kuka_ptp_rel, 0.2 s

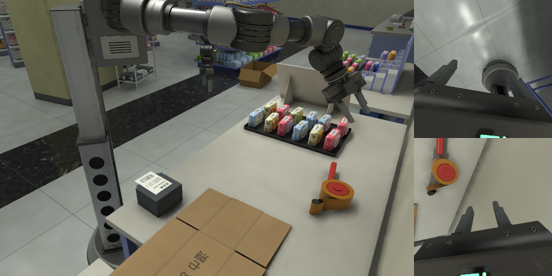R joints 84 42 -88 55 -63 -34 14, 724 -551 1119, 43 -44 -79, 87 -4 50, 43. L joints 61 45 -83 81 -73 -17 122, 505 379 911, 0 0 -100, 0 -100 0, 110. Torso joints 916. Base. Camera 55 -1202 1494, 24 84 -49, 96 -27 0

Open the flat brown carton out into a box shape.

R: PTP_REL {A1 -0.01, A2 -0.06, A3 -0.02, A4 -0.23, A5 0.43, A6 0.46, A7 -0.69}
L: PTP_REL {A1 -0.03, A2 0.27, A3 0.06, A4 0.33, A5 -0.09, A6 -0.03, A7 0.07}
SET_base({forward 0.6, left 0.0, turn_left -0.71})
